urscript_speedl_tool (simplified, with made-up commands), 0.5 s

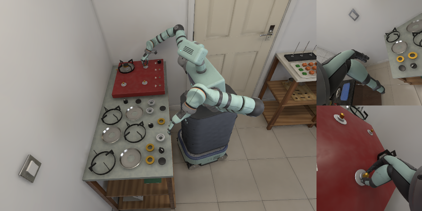R -223 1033 1502, 0 100 0, -85 0 -52, 8, tips 13 25 104, 13 53 106, 6 37 53. L 26 733 526, 0 100 0, 86 0 50, 81, tips 13 10 103, 18 -89 104, 3 -90 105. Base. Camera 1118, -7 73 68, 100 9 0

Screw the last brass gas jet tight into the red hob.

right: speedl(in_tool([0.001, 0.001, 0.001, 0.00, 0.00, -1.19]), a=5)
right: rq_move(230)
right: set_thumb([0.000, 0.006, 0.000])
right: set_index([0.001, -0.001, -0.001])
right: set_middle([0.000, -0.002, 0.013])
left: speedl(in_tool([0.000, 0.000, 0.000, 0.00, 0.00, 0.00]), a=5)
left: rq_move(0)
left: set_thumb([0.000, 0.000, 0.000])
left: set_index([0.000, 0.000, 0.000])
left: set_middle([0.000, 0.000, 0.000])
set_base([0.000, 0.000, 0.000])
